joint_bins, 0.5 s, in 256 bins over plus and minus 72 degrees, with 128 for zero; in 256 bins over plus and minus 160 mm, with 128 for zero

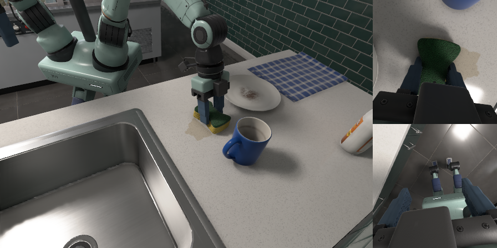R joints -51 23 -3 77 -19 89 48, 292 57 1082, 0 0 -100, 0 -100 0, 94. L joints 18 12 -44 85 11 49 -12, 225 625 930, 16 21 -96, 81 -59 0, 44. Torso joints 270. Camera 671 641 1335, -69 -13 -71, -26 96 7

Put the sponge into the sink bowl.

128 128 128 128 128 128 128 255 124 130 128 125 126 129 134 112 128
